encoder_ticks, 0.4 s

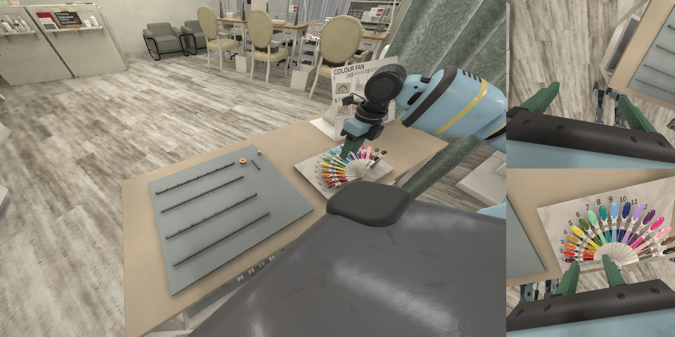R joints 137 102 -100 116 89 -98 21, 334 -540 127, -2 -1 -100, -12 -99 1, 42. L joints 146 59 -84 114 -67 108 -120, 423 287 301, 0 0 -100, 0 -100 0, 110. Torso joints 346. Base. Head -37 47. Camera 198 -48 486, 54 -41 -73, -61 -79 0
3604,3214,916,3372,3062,937,2285,42,3706,2719,1087,3347,1287,3280,679,110,346,0,0,2048,1623,2583

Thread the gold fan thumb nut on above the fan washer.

3560,3031,907,3336,3085,1001,2429,42,3706,2719,1087,3347,1287,3280,678,110,346,0,0,2048,1623,2582
